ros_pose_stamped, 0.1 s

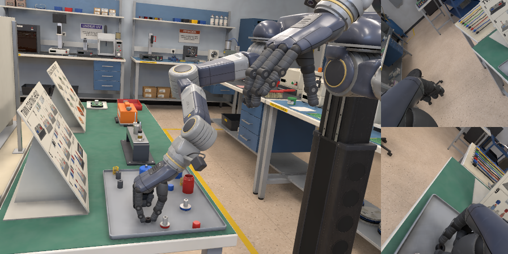R 517 123 880, 0 0 -100, 100 0 0, 2, tips 15 35 125, 16 60 126, 7 44 70, -10 41 63, -21 40 57. L 361 381 1226, 0 0 -100, -100 0 0, 96, tips 15 12 123, 21 -106 124, 4 -106 125, -13 -107 122, -28 -104 102. Base. Camera 664 867 1314, -29 -92 -26, -96 28 8
right_pose: {position: {x: 0.5172, y: 0.1227, z: 0.8796}, orientation: {x: 0.709, y: 0.706, z: 0.001, w: 0.002}}
right_gripper: {position: 0.0019}
right_thumb: {thumb_x: 0.0146, thumb_y: 0.0350, thumb_z: 0.1248}
right_index: {index_x: 0.0157, index_y: 0.0602, index_z: 0.1264}
right_middle: {middle_x: 0.0067, middle_y: 0.0436, middle_z: 0.0705}
right_ring: {ring_x: -0.0096, ring_y: 0.0406, ring_z: 0.0628}
right_little: {little_x: -0.0215, little_y: 0.0395, little_z: 0.0567}
left_pose: {position: {x: 0.3609, y: 0.3810, z: 1.2261}, orientation: {x: 0.706, y: -0.709, z: -0.002, w: 0.001}}
left_gripper: {position: 0.0960}
left_thumb: {thumb_x: 0.0151, thumb_y: 0.0120, thumb_z: 0.1231}
left_index: {index_x: 0.0211, index_y: -0.1057, index_z: 0.1242}
left_middle: {middle_x: 0.0040, middle_y: -0.1062, middle_z: 0.1253}
left_ring: {ring_x: -0.0125, ring_y: -0.1069, ring_z: 0.1215}
left_little: {little_x: -0.0281, little_y: -0.1044, little_z: 0.1022}
base: {forward: 0.0000, left: 0.0000, turn_left: 0.000}

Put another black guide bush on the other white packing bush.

right_pose: {position: {x: 0.5160, y: 0.1224, z: 0.8797}, orientation: {x: 0.708, y: 0.706, z: -0.002, w: 0.000}}
right_gripper: {position: 0.0000}
right_thumb: {thumb_x: 0.0149, thumb_y: 0.0410, thumb_z: 0.1234}
right_index: {index_x: 0.0165, index_y: 0.0546, index_z: 0.1248}
right_middle: {middle_x: 0.0067, middle_y: 0.0436, middle_z: 0.0698}
right_ring: {ring_x: -0.0096, ring_y: 0.0410, ring_z: 0.0624}
right_little: {little_x: -0.0213, little_y: 0.0395, little_z: 0.0565}
left_pose: {position: {x: 0.3614, y: 0.3813, z: 1.2258}, orientation: {x: 0.706, y: -0.709, z: -0.002, w: 0.000}}
